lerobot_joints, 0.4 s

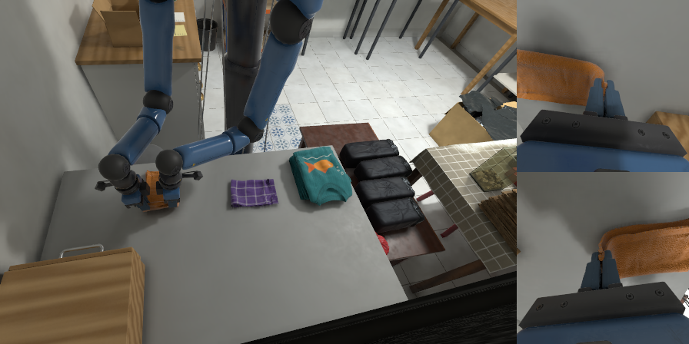R joints -15 21 80 7 -103 -109, 536 -64 69, -5 11 -99, -82 -58 -2, 8. L joints -26 12 94 2 -99 -28, 485 13 68, 9 -9 -99, 81 59 2, 8. Torso joints 703. Base. Camera 810 394 900, -57 -15 -81, -39 92 10
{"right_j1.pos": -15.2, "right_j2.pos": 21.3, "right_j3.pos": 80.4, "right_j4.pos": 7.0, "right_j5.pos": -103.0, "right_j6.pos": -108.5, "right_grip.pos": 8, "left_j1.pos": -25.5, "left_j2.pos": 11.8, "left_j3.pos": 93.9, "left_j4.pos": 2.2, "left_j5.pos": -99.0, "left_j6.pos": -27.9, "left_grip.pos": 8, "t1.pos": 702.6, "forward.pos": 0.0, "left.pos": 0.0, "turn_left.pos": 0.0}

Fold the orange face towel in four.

{"right_j1.pos": -12.5, "right_j2.pos": 13.7, "right_j3.pos": 94.7, "right_j4.pos": 9.3, "right_j5.pos": -105.4, "right_j6.pos": -110.0, "right_grip.pos": 7, "left_j1.pos": -32.3, "left_j2.pos": 8.8, "left_j3.pos": 101.4, "left_j4.pos": -3.2, "left_j5.pos": -101.4, "left_j6.pos": -22.3, "left_grip.pos": 6, "t1.pos": 702.7, "forward.pos": 0.1, "left.pos": -0.1, "turn_left.pos": 0.0}
